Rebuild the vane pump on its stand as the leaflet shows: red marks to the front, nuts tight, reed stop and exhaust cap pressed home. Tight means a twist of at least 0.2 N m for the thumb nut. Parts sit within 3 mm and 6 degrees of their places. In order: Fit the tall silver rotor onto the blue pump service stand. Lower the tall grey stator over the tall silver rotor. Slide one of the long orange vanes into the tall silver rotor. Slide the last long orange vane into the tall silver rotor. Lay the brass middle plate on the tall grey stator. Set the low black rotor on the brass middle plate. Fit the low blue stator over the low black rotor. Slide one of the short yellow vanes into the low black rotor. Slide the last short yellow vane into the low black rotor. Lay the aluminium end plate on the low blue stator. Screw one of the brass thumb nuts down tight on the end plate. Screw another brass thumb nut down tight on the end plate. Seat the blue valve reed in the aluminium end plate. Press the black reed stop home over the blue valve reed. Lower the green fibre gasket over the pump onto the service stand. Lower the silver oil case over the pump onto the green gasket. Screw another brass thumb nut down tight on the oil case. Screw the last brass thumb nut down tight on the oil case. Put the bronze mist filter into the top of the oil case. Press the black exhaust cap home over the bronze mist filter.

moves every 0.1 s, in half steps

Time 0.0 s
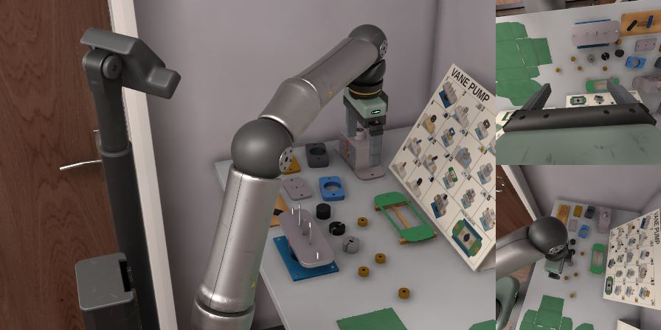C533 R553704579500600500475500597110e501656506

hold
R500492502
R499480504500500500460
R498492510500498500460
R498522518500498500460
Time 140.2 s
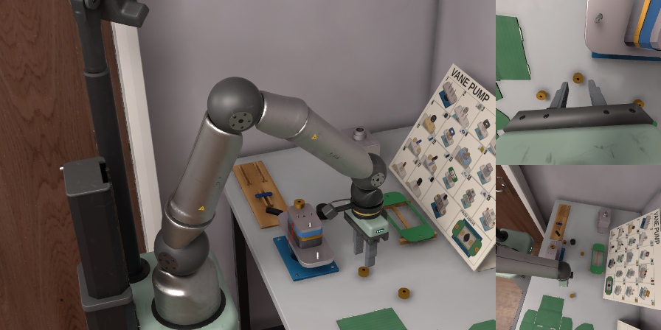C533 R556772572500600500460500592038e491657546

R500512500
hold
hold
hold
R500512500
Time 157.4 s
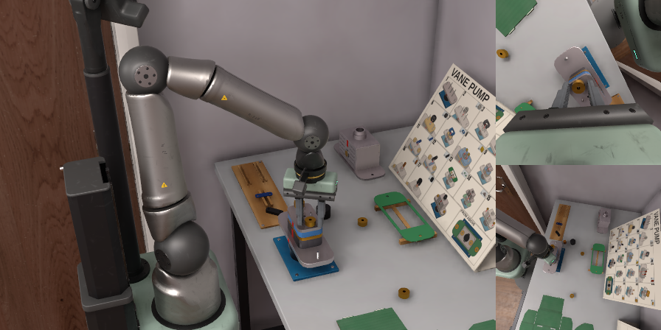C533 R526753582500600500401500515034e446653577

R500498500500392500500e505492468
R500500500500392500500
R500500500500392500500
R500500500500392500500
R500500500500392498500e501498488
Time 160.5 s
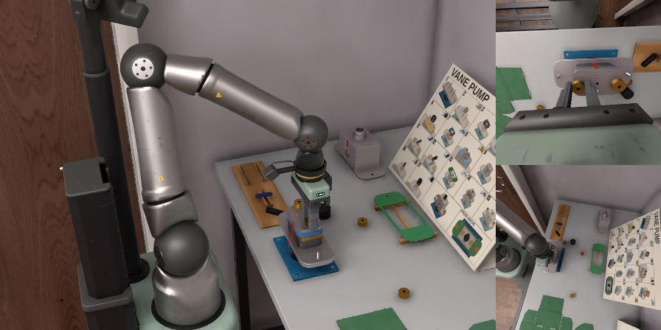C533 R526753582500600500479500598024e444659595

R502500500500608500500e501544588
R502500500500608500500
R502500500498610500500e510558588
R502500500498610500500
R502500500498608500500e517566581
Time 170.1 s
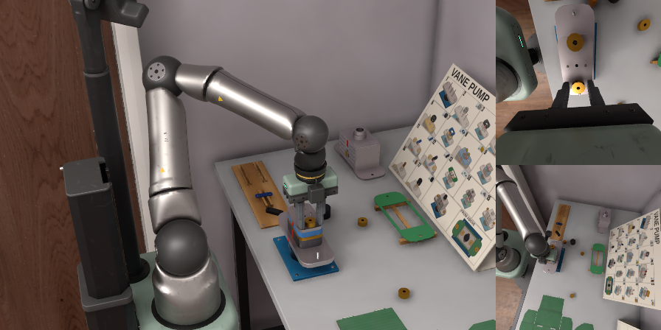C533 R526753582500600500593500538035e448678625

R500498500500392500500e479436428
R500500500500392500500
R500500500500392500500e489446420
R500500500500392500500
R500500500500392500500e496456417
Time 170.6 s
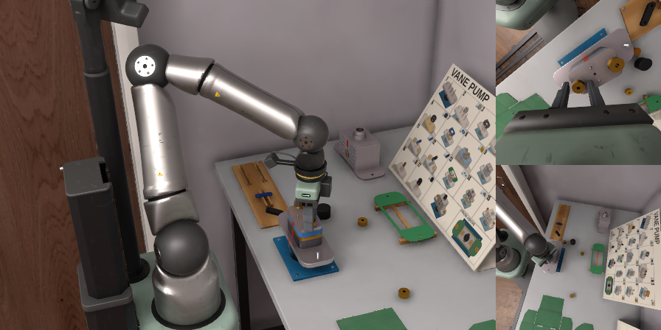C533 R526753582500600500514500599035e444662602

R500500500500392500500
R500500500500394500500e502468425
R500500500500392500500
R500500500500392500500e506480442
R500500500500392500500
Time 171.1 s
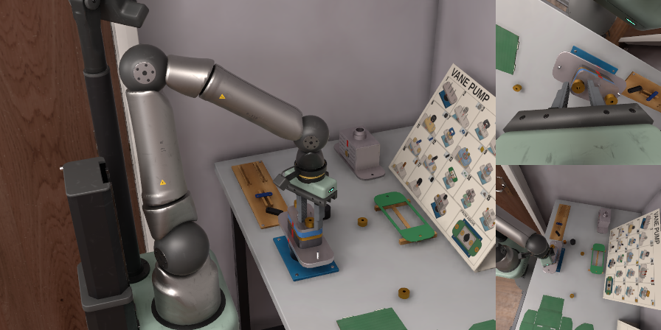C533 R526753582500600500421500562035e446654582

R500500500500392498500
R500500500500394500500e505492466
R500498500498394500500
R500498500500392500500
R500500500500392500500
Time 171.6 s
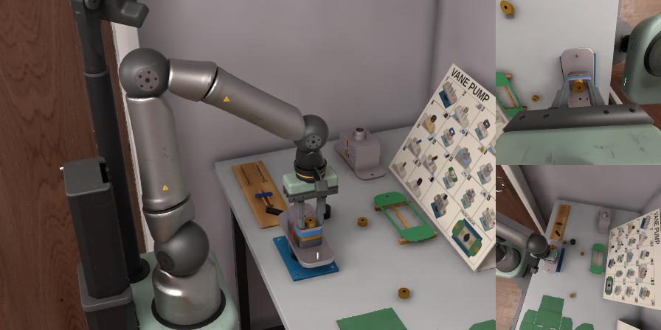C533 R526753582500600500407500463035e447651571

R500502500500392500500
R500500500500392500500e503498488
R500500500500392500500
R500500500500400500500
R500500500500438500500
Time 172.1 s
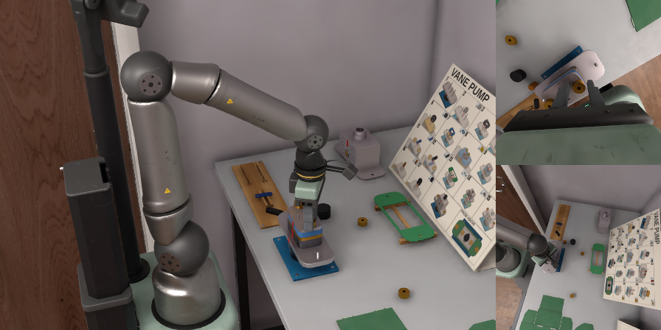C533 R527753582500600500482500402035e449651566

R500500500500478500500
hold
hold
R500500500500502500466
hold
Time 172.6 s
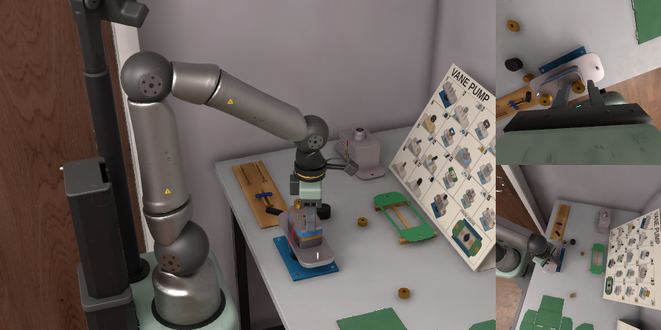C533 R527753582500600500492500400026e449651566

hold
hold
R500500502500508500500
R500500502500546500500
R500500502500586500500e492502517
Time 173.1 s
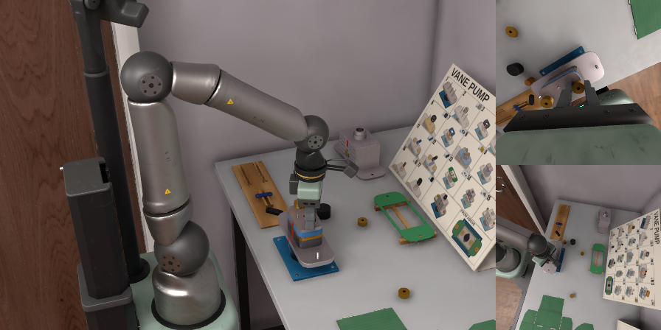C533 R527753582500600500477500403023e449651566

R500500502500606500500
R500500502500610500500
R500500502500608500500
R500500502500610500500e493502525
R500500502500610500500
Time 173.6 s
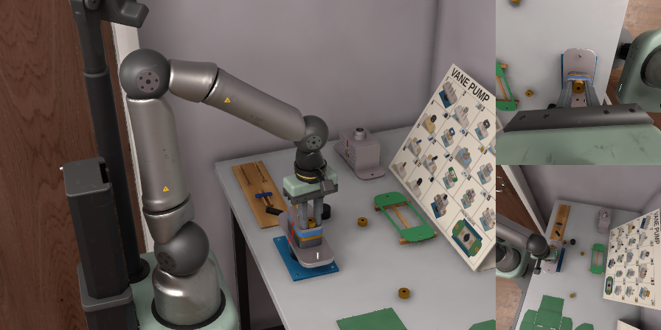C533 R526753582500600500405500470023e447651572

R500500502500608500500
R502500502500610500500e492508537
R500500500500610500500
R500500500500608500500e491514549
R500500500500608500500
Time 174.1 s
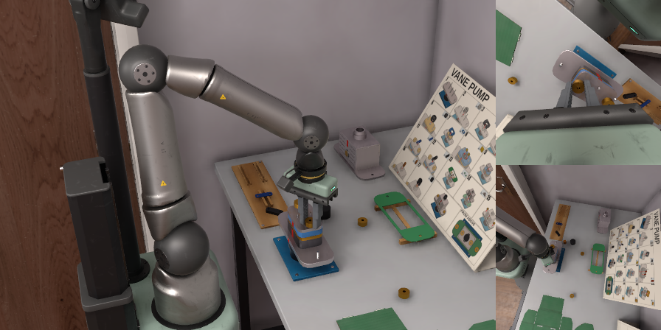C533 R526753582500600500426500567022e446654582

R500500500500608500500e492522566
R500500500500608500500
R500500500500608500500e495534581
R500500500500608500500
R500500500500608500500e503548589
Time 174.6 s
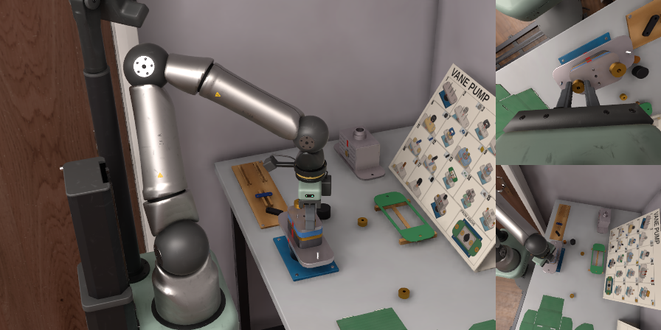C533 R526753582500600500521500598022e444662602

R500500500498608500500
R500500500498608500500e512560585
R500500500500608500500
R500500500500610500500e522568576
R500500500500610500500
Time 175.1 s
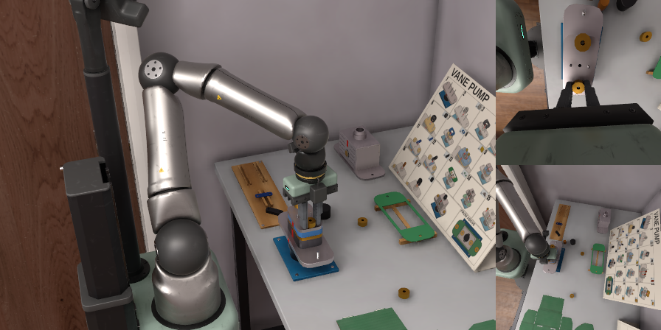C533 R526753582500600500595500532022e448678625

R500500500498610500500e528574568
R500500500500612500500
R500500500500612500500e535578555
R500500498500604500500
R500500500500564500500
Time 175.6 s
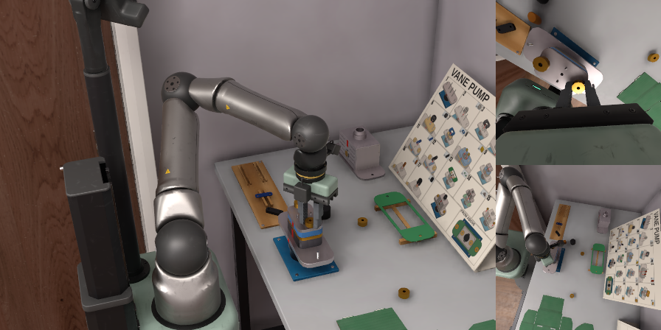C533 R526753582500600500577500436023e457698640

R500502500500522500500
hold
hold
R498502500500502500512
hold
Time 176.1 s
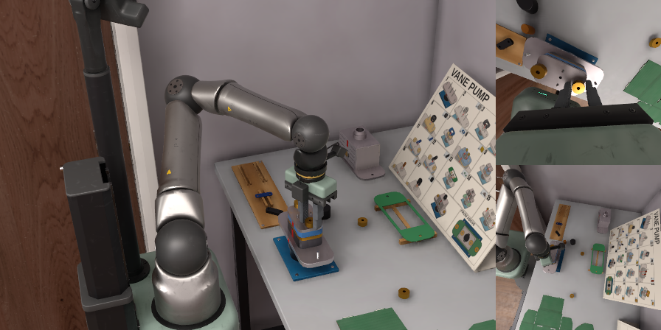C533 R526753582500600500570500429035e458700641

R500496500
R500480498
R500464500500498500500e497490495
R497456505500488500500e487486493
R495456515500476500500e476480489
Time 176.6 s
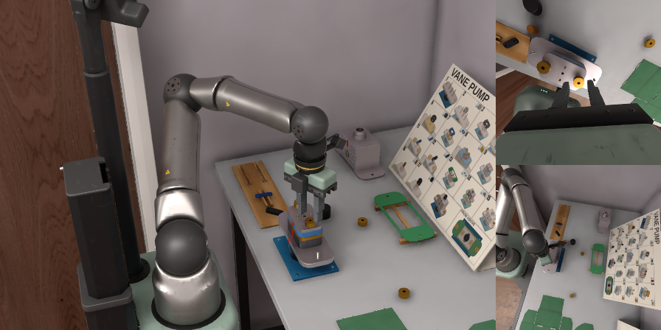C533 R526746583500600500573500431034e457698640

R492470527500468500500
R488488534500464500500
R485498540500464500500
R487498540500466500500
R488498536500472500500e466502497
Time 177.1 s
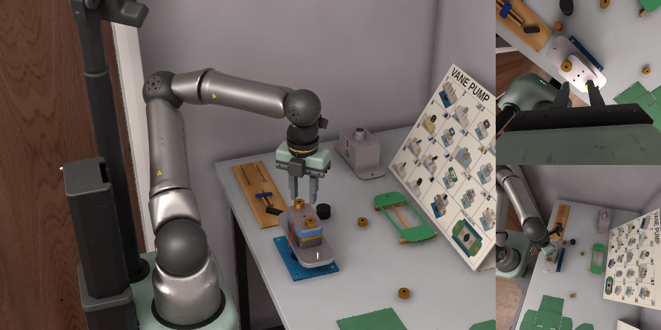C533 R523742592500600500591500458034e445694637

R489500530500482500500
R494500519500492500500
hold
hold
hold
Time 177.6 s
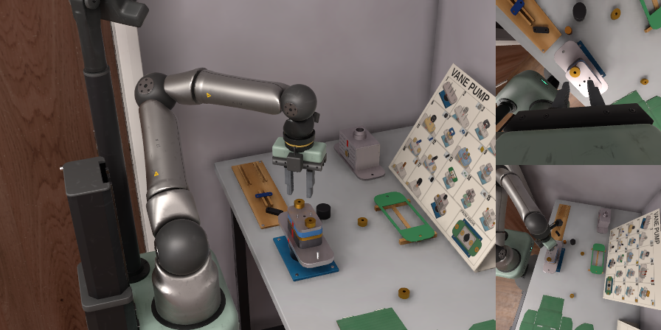C533 R522742596500600500594500466034e441695637

Re486472479
Re475444456
Re473436445
Re476440442
Re480442440
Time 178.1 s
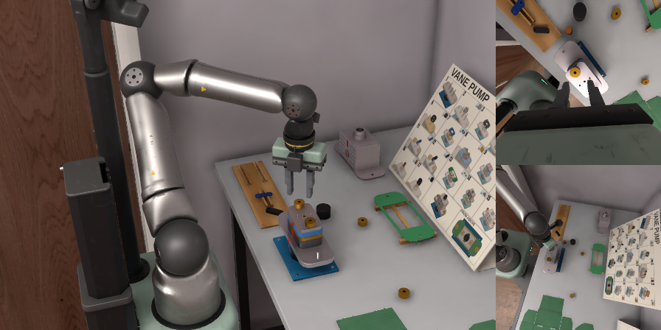C533 R522742596500600500594500466034e436682626

Re485444437
Re487448436
Re494464452
R500500502500498500500
hold
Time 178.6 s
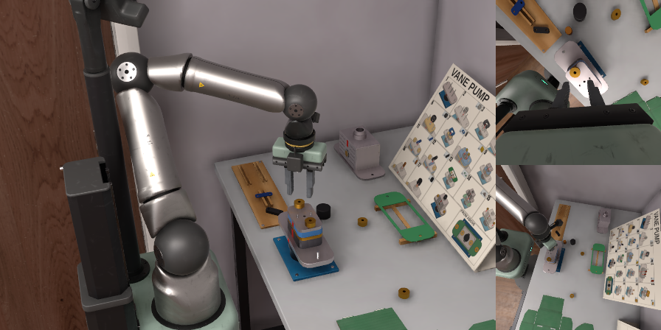C533 R522742596500600500594500466034e433671612

hold
hold
R514502511500498500526
R527506526500494500500
R535512545500484500500
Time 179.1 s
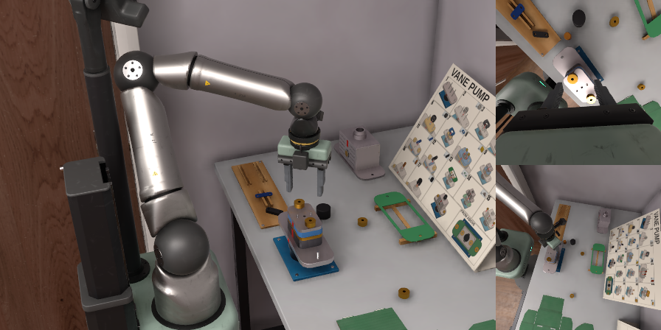C533 R526743600500600500595500470060e436670613

R538518559500474500500
R531528566500470500500
R520536570500470498500
R508536565500472498500
R502534556502478500500
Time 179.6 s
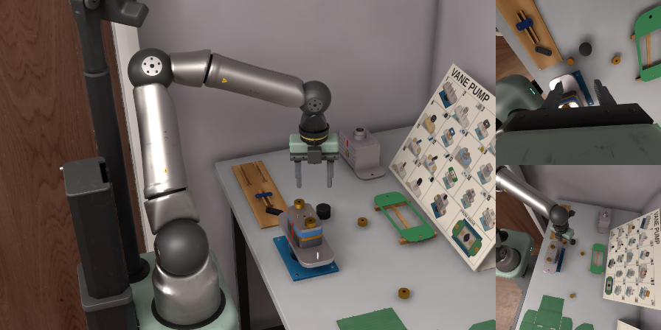C533 R531752618500600499600500497060e444670614

R501524541502486500500
R500516527
R499508514
hold
R500500500
hold
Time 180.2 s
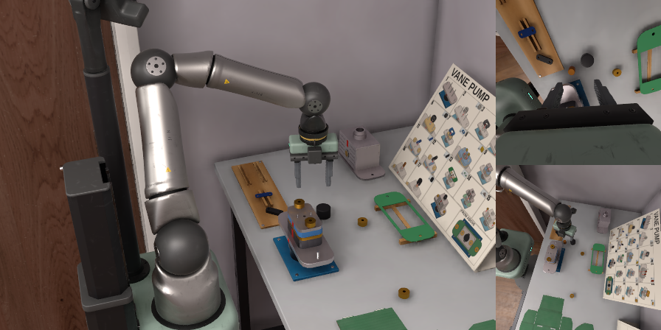C533 R532755623500600500600500501060e445671616

hold
Re509478475
Re520456445
R500500498e529452431
Re531458431
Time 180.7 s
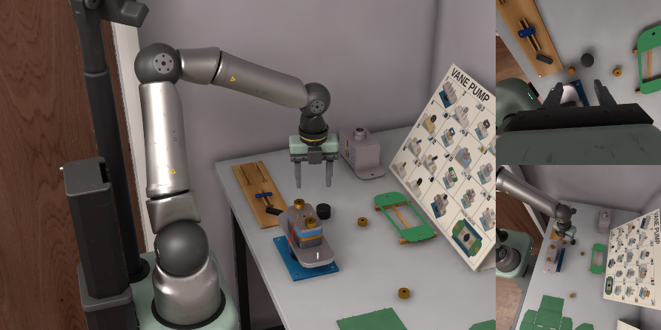C533 R531755623500600500600500501060e449664606

Re533462433
Re534468438
Re535474442
Re534478446
Re531482451
